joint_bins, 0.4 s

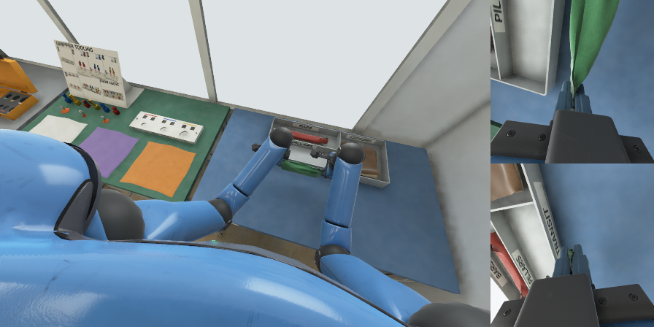R joints -2 13 104 -1 -104 92, 547 -200 107, 23 0 -97, -97 0 -23, 8. L joints -25 19 95 -6 -102 -66, 547 17 107, 23 0 -97, -97 0 -23, 7. Torso joints 715. Base. Camera 96 19 805, 49 15 -86, 29 -96 0

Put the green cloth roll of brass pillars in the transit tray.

130 143 113 129 129 127 20 131 141 113 127 131 125 19 128 128 128 128
